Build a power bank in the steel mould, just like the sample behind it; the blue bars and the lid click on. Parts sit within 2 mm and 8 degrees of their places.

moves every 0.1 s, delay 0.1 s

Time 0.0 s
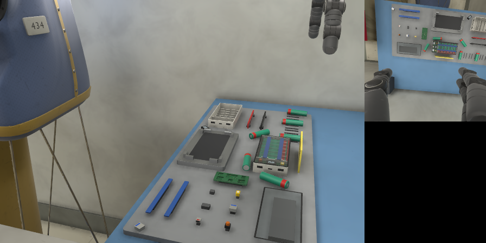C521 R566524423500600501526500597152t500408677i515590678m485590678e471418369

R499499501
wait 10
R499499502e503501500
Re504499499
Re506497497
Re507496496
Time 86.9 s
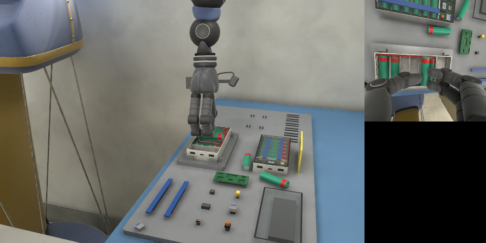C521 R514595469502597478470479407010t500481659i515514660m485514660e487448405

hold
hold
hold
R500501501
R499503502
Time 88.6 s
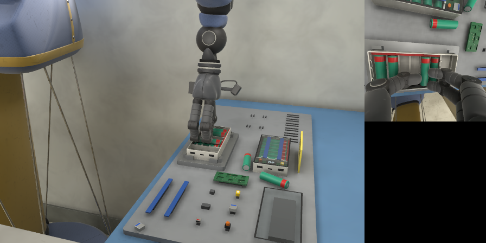C521 R513599469494598480471479407011t500481659i515514660m485515660e488452405

Rt500499500i500504500m500503500
hold
hold
Rm500501500
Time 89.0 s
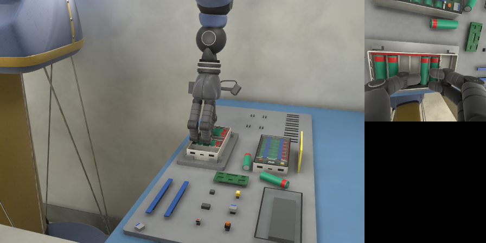C521 R513599469494598480471479407016t500479659i515518660m485517660e488452405

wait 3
R499494501
R500488501500501500500t500496500i500504500m500504500
R502483499500502500500t500490500i500511500m500511500
R505482494500504500500i500510500
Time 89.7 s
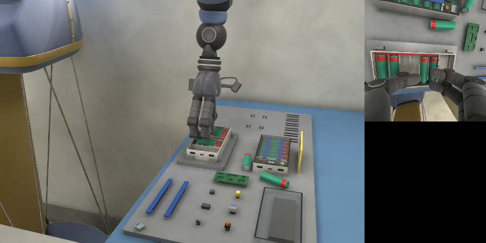C521 R513596469494598480470479407020t500477659i515521660m485520660e488451405

R513487484500509500500
R523494473501515500500
R534498463501521499500t500499500e486505479
R540499456501526499500e486507479
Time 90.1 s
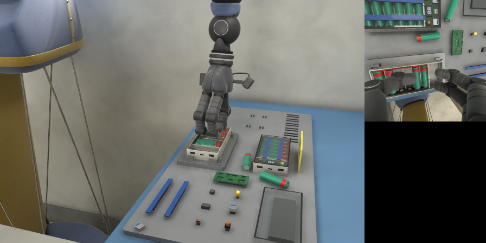C521 R521592461491598483455480413037t500469659i515529660m485529660e484448400

R542498454501527499500e488509482
R541498453501527498500e491511486
R541498454501527498500
R539499456500526498500
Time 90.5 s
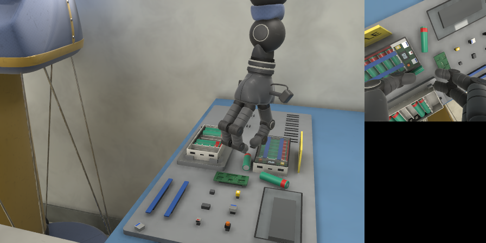C521 R538592441486598489424482437038t500469659i515529660m485529660e479451392

R532502464500521498500
R523506474500515498500
R513509486499509498500
R505509495
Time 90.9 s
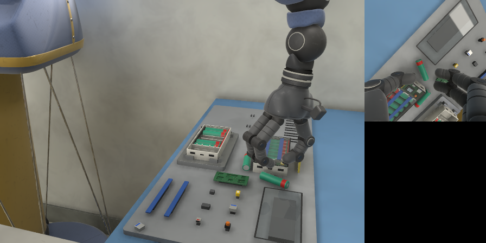C521 R551595427485599494409484461038t500469659i515529660m485529660e478457390

hold
hold
hold
R499499501500500500500
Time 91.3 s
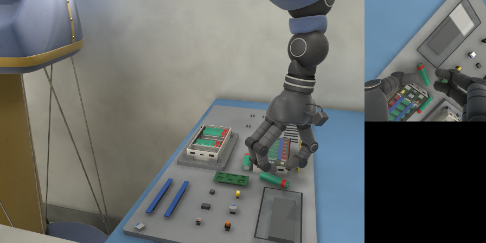C521 R552597426486599494409484462038t500469659i515529660m485529660e478459390

hold
hold
hold
R500501501
R501505501
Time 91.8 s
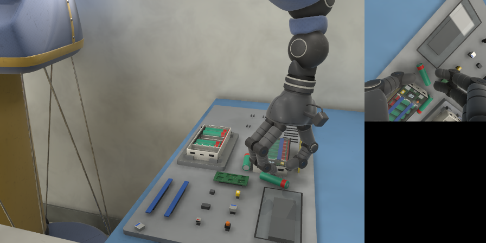C521 R552597426486599494409484462038t500469659i515529660m485529660e478459390

R501512501500501500500
R500515501
R499513501
R499508501
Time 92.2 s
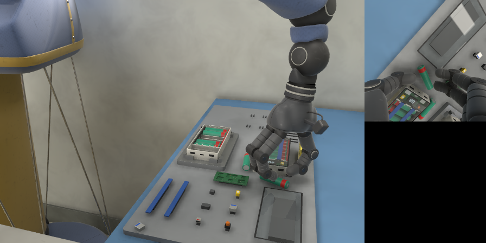C521 R552601426485599494409484463038t500469659i515529660m485529660e479462391

R499503502
hold
hold
Rt500505500i500496500m500496500
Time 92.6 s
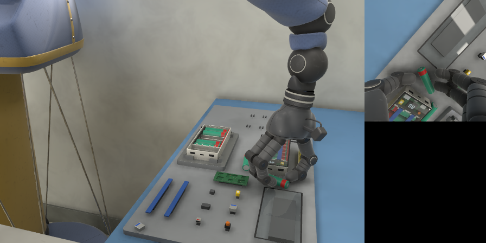C521 R552604426485599494409484463038t500469659i515529660m485529660e480464391

Rt500506500i500495500m500495500
Ri500495500m500495500
Rt500503500i500495500m500495500
Rt500502500i500495500m500501500
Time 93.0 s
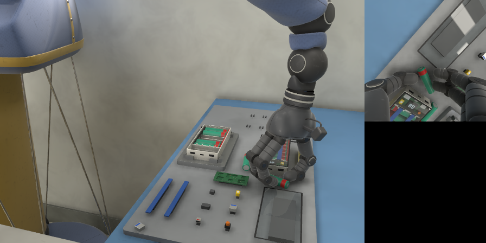C521 R552604426485599494409484463028t500474659i515525660m485525660e480464391

Rt500502500i500495500m500502500
Rt500503500i500495500m500502500
Rt500504500i500495500
Rt500504500i500495500
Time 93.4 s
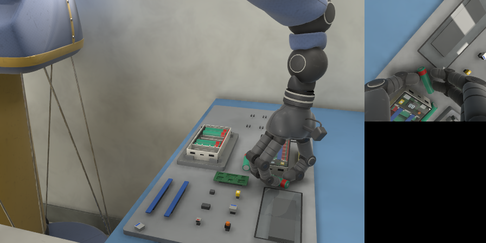C521 R552604426485599494409484463023t500477659i515520660m485526660e480464391

Rt500504500i500495500
Rt500503500i500495500
Rt500503499i500495500
Rt500500499i500499499m500499500
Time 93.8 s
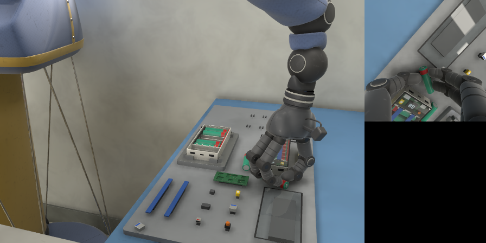C521 R552604426485599494409484463017t500481659i515515661m485526660e480464391

Rt500501498i500498498m500497499
Rt500503497i500496497m500496499
hold
Rt500504498m500497499
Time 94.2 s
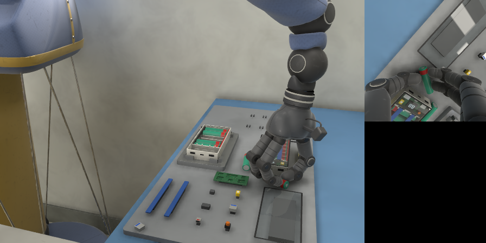C521 R552604426485599494409484463016t500480658i515514660m485524660e480464391

Ri500495498
Rt500504498
hold
Rt500505498m500498500
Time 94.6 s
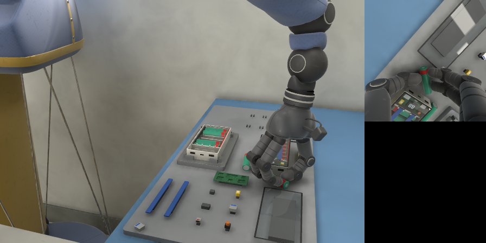C521 R552604426485599494409484463014t500481658i515514660m485522659e480464391

R499497501
R499493501
R499487501i500494497m500498499
R497478505500499499500e498486500
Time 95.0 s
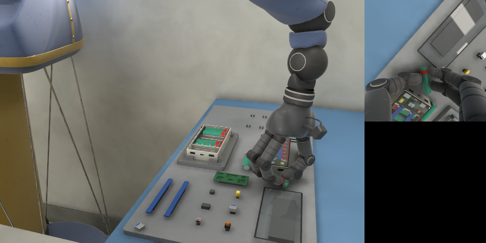C521 R552603426485599494409484463013t500481659i515514661m485521659e479463391

R494472510500497499500e496483498
R487474523501492497500e493484495
R479482535502488496500
R472490547502484495500
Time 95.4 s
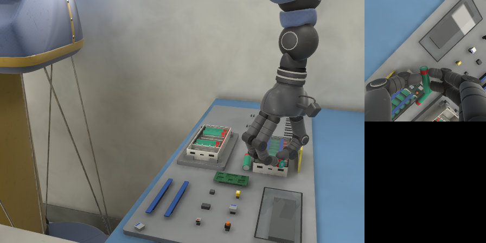C521 R548594433489599494411488456013t500481659i515514661m485520659e477456389

R470495554503482495500
R468499557504481494500
R468499556505481494500
R467499555505481495500e502501502
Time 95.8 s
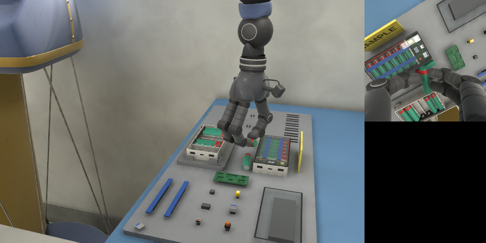C521 R536592455500600497425497433013t500481659i515514661m485520659e475454387

R469499552505482496500e504501504
R475500544505485496500e503504503
R482501533504489497500i500493496m500499500
R489503518503494499500
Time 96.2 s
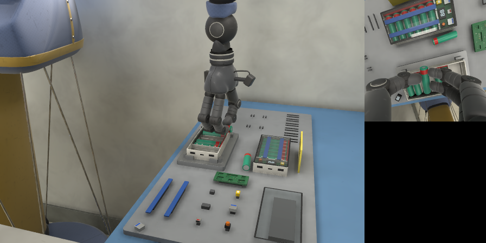C521 R525592475506600503444506418013t500481659i515514661m485520659e476453389

R495506508
hold
hold
R499498501
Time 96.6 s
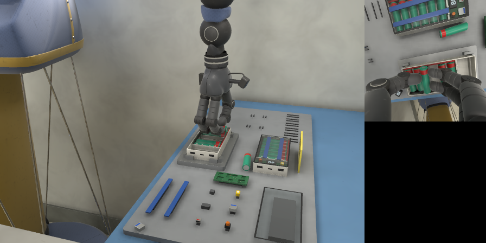C521 R523595478506600505446508416013t500481659i515514660m485520659e477455389

hold
hold
hold
R500499501
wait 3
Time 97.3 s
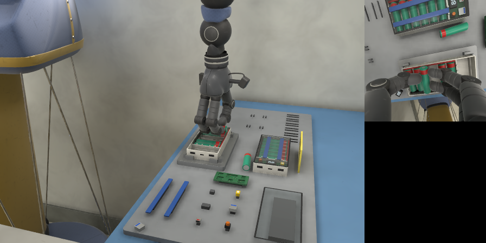C521 R523595478506600505446508416013t500481659i515514660m485520659e477456389

R499499501500498501500
R500500501501496503500
R500500501501496504500
R500500501501496504500
R500501501
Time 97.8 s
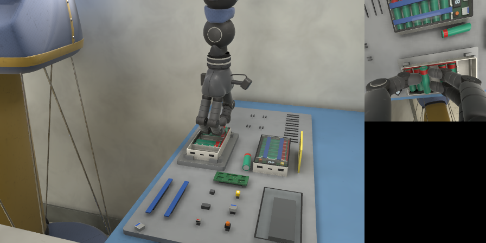C521 R523595478503600507450507414013t500481659i515514660m485520659e477456389

R499502501
R499502501
R499502501
R497501502
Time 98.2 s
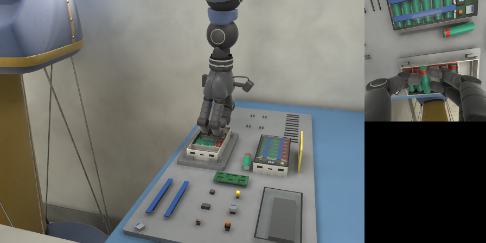C521 R523596478500600507451507413013t500481659i515514660m485520659e478457390

R495501502500500501500
R496502502501500504500
R499503501502500506500
R501503501502500506500
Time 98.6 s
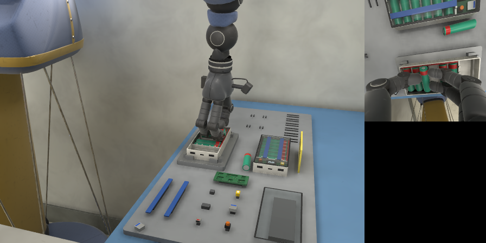C521 R522597478498600508451506413013t500481659i515514660m485519659e478458390

R501502501501500504500t500503499i500494498
R500501501t500501500i500498500
Rt500499500i500501500m500501500
Rt500497500i500503500m500503500
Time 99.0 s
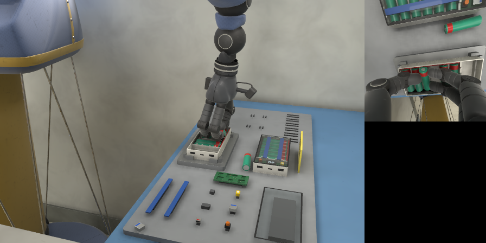C521 R522598478492599510451505413012t500481659i515513660m485519659e479459391

Rt500496500i500504500m500504500
Rt500496500i500505500m500504500
Rt500496500m500501500
Rm500498500
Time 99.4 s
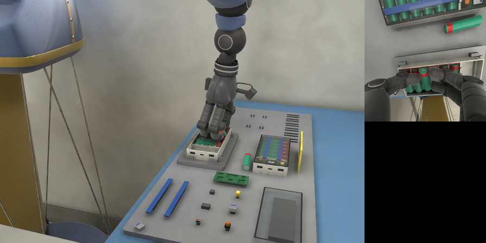C521 R522599478492599510451505413019t500478658i515517660m485523659e479459391

Rt500497501
hold
hold
R499496501t500500501i500499500m500499500
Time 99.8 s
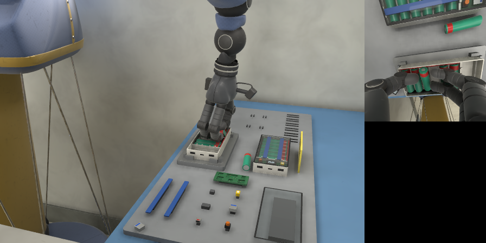C521 R522599478492599510451505413022t500475659i515519660m485521659e479459391

R499493501t500501501
R499489501499499499500i500503500
R499487501498498498500t500502499i500503500m500500501
R499489502497497495500m500501501
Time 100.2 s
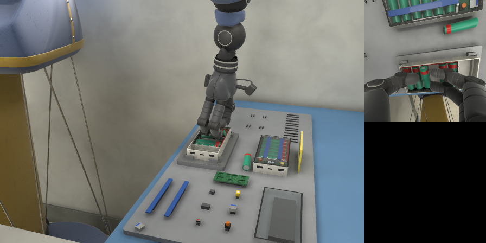C521 R522596478493599509452504413022t500476660i515520660m485520659e478458391

R498494502495496492500e503492506
R498497502493495490500e505491508
R498498503493494489500
R498500502493493488500
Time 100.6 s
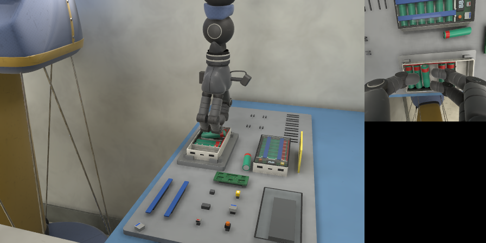C521 R522594478504600501458503409022t500477659i515522660m485521660e479453393

R498499501493493488500
R498499501493494488500
R498499502494495489500
R498499502496496492500
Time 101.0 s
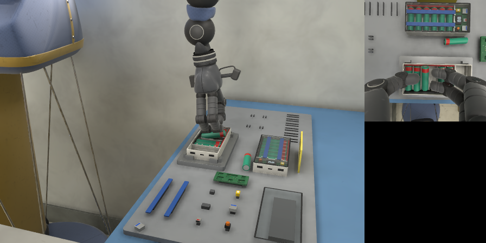C521 R522594478521597493467501406022t500477659i515522660m485521660e482452396

R498498502498498495500
R499499501499499497500
R499499501
hold
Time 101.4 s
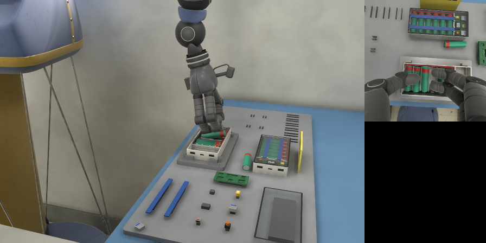C521 R522594478528596491470500405022t500477659i515522660m485521660e483452397

hold
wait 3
R499501501
R499504501
R499505501499499499500e502503502
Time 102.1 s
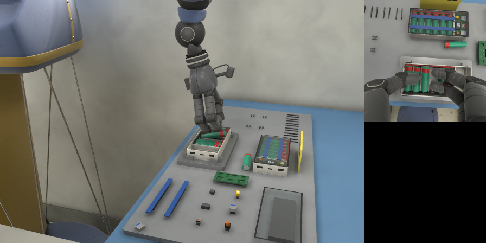C521 R522594478528596491470500405022t500477659i515522660m485521660e483452398

R499505502
R498505502
R498505501500500499500
hold
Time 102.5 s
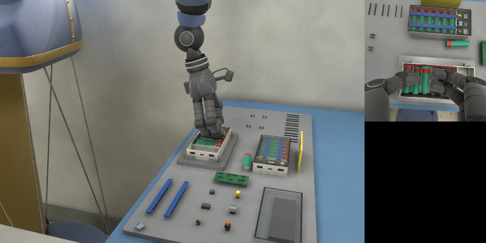C521 R522597479529595491471500404022t500477659i515522660m485521660e484453399

R499500501
hold
Rt500505500i500495500m500495500
hold
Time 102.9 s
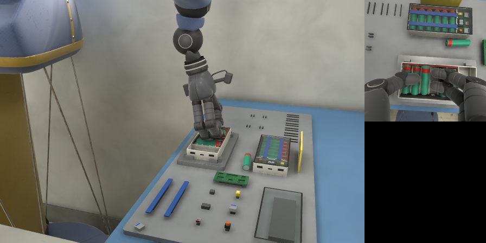C521 R522598478530595491471500404022t500477659i515522660m485521660e484454399

Rt500505500i500495500
Rt500503500i500495500m500495500
Rt500503500i500495500m500495500
Rt500499500i500495500m500500501
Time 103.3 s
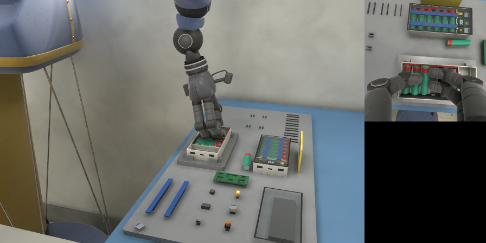C521 R522598478530595491471500404011t500482659i515516660m485516660e484454399

Rt500500499i500499499m500499499
Rt500502497i500498498m500498498
Rt500505497i500498498m500497498
hold
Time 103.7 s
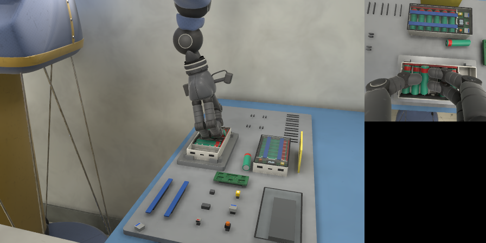C521 R522598478530595491471500404011t500482658i515515660m485515660e484454399

Rt500505498i500496498m500496498
hold
hold
R499497501
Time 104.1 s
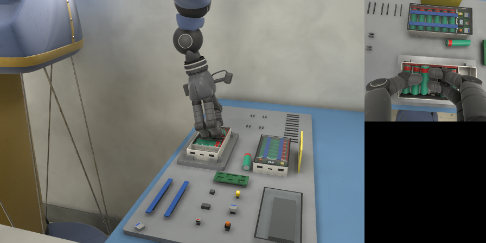C521 R522598478530595491471500404010t500482658i515515660m485515660e484454399

R499495501
R499493502
R499493502
R499493501
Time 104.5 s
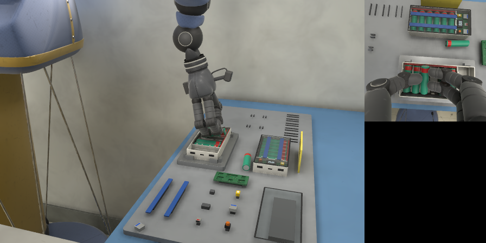C521 R522596479530595491471500404010t500482659i515515660m485515660e484453398

R500494500
hold
R499497501
hold
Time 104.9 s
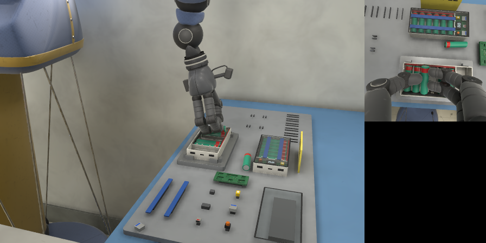C521 R522595478530595491471500404010t500482659i515515660m485515660e483452398

hold
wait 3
R500499501501500501500
R500499501502500503500
R500499500504500506500
